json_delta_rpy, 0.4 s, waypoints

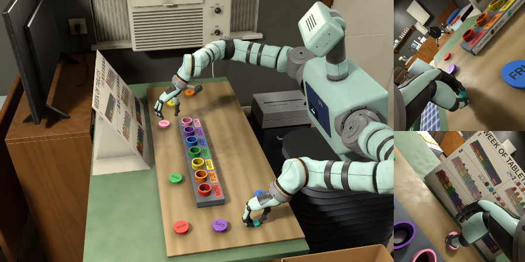R 639 -152 88, -1 0 -100, 99 14 -1, 41, tips 13 12 105, 18 65 105, 4 65 105. L 448 340 21, -1 0 -100, -100 1 1, 14, tips 13 -27 104, 18 -53 105, 3 -54 105. Base. Camera 734 1069 871, -13 -81 -57, -99 17 -1

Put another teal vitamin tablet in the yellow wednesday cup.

{"right": {"position": {"x": 19.3, "y": -96.7, "z": -1.5}, "rotation": {"roll": -0.3, "pitch": 0.3, "yaw": -1.7}, "grip": 0.44, "thumb": {"thumb_x": 0.0, "thumb_y": 3.0, "thumb_z": 0.0}, "index": {"index_x": 0.0, "index_y": -1.7, "index_z": 0.0}, "middle": {"middle_x": 0.0, "middle_y": -1.1, "middle_z": 0.0}}, "left": {"position": {"x": -0.6, "y": 0.2, "z": -3.5}, "rotation": {"roll": 0.1, "pitch": 0.4, "yaw": 0.0}, "grip": 0.00, "thumb": {"thumb_x": 0.7, "thumb_y": -7.7, "thumb_z": -1.9}, "index": {"index_x": -0.2, "index_y": 6.0, "index_z": -1.2}, "middle": {"middle_x": 0.0, "middle_y": 3.4, "middle_z": -0.8}}}
